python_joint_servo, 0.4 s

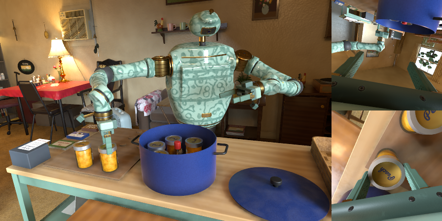R joints 94 76 -93 83 119 -97 -67, 472 -537 891, 0 -1 -100, -98 -22 0, 70. L joints 64 41 -61 115 120 -36 -34, 461 -18 1043, 9 -98 -17, 100 9 1, 96. Torso joints 278. Base. Camera 1352 -452 1282, -94 17 -28, 19 98 -5
right.servo_j([1.647, 1.328, -1.630, 1.440, 2.074, -1.698, -1.161])
right.gripper.move(0.070)
left.servo_j([1.116, 0.720, -1.059, 2.004, 2.088, -0.634, -0.587])
left.gripper.move(0.096)
torso.move(0.278)
base.move(0.000, 0.000, 0.000)

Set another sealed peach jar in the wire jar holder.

right.servo_j([1.869, 1.333, -1.590, 1.501, 2.281, -2.056, -1.243])
right.gripper.move(0.058)
left.servo_j([1.120, 0.722, -1.058, 2.007, 2.088, -0.634, -0.584])
torso.move(0.277)
